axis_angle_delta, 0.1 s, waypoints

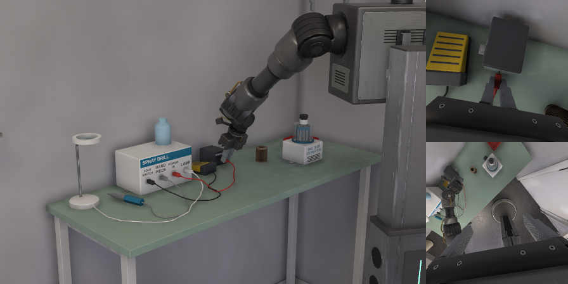R 454 49 630, 0 0 -100, 0 -100 0, 110. L 662 365 35, 37 22 -90, 52 -86 0, 13. Camera -1563 910 758, 94 -21 -27, -22 -98 0

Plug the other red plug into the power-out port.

right position: 0.1 0.0 0.0
left position: 1.8 1.1 0.1; rotation: 0.57 -0.82 -0.01 1.3; gripper: 0.0
